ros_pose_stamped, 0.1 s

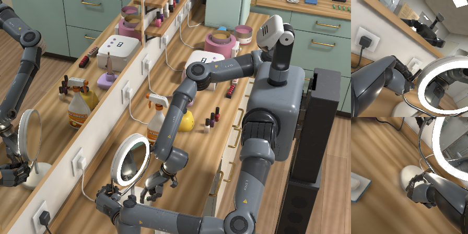R 420 230 49, -20 -3 -98, 97 15 -20, 0, tips 35 78 94, 30 110 121, 6 40 65, -13 37 59. L 552 348 182, 15 -95 -28, -99 -16 -2, 0, tips 16 -37 123, 24 -52 124, 6 -55 124, -13 -52 121. Camera 38 1379 1423, 21 -75 -62, -95 -30 3
right_pose: {position: {x: 0.4195, y: 0.2303, z: 0.0488}, orientation: {x: -0.647, y: -0.755, z: 0.077, w: 0.068}}
right_gripper: {position: 0.0000}
right_thumb: {thumb_x: 0.0354, thumb_y: 0.0776, thumb_z: 0.0943}
right_index: {index_x: 0.0295, index_y: 0.1102, index_z: 0.1206}
right_middle: {middle_x: 0.0056, middle_y: 0.0401, middle_z: 0.0646}
right_ring: {ring_x: -0.0130, ring_y: 0.0375, ring_z: 0.0595}
left_pose: {position: {x: 0.5524, y: 0.3478, z: 0.1824}, orientation: {x: 0.605, y: -0.526, z: 0.460, w: 0.382}}
left_gripper: {position: 0.0000}
left_thumb: {thumb_x: 0.0164, thumb_y: -0.0374, thumb_z: 0.1232}
left_index: {index_x: 0.0239, index_y: -0.0520, index_z: 0.1235}
left_middle: {middle_x: 0.0056, middle_y: -0.0553, middle_z: 0.1241}
left_ring: {ring_x: -0.0130, ring_y: -0.0525, ring_z: 0.1213}

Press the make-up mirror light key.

right_pose: {position: {x: 0.4195, y: 0.2292, z: 0.0443}, orientation: {x: -0.647, y: -0.755, z: 0.077, w: 0.068}}
right_gripper: {position: 0.0001}
right_thumb: {thumb_x: 0.0350, thumb_y: 0.0776, thumb_z: 0.0940}
right_index: {index_x: 0.0297, index_y: 0.1099, index_z: 0.1207}
right_middle: {middle_x: 0.0056, middle_y: 0.0401, middle_z: 0.0645}
right_ring: {ring_x: -0.0130, ring_y: 0.0375, ring_z: 0.0594}
left_pose: {position: {x: 0.5529, y: 0.3492, z: 0.1821}, orientation: {x: 0.605, y: -0.523, z: 0.460, w: 0.386}}
left_thumb: {thumb_x: 0.0227, thumb_y: -0.0771, thumb_z: 0.1006}
left_index: {index_x: 0.0220, index_y: -0.0325, index_z: 0.1131}
left_middle: {middle_x: 0.0056, middle_y: -0.0425, middle_z: 0.1173}
left_ring: {ring_x: -0.0120, ring_y: -0.0442, ring_z: 0.1177}
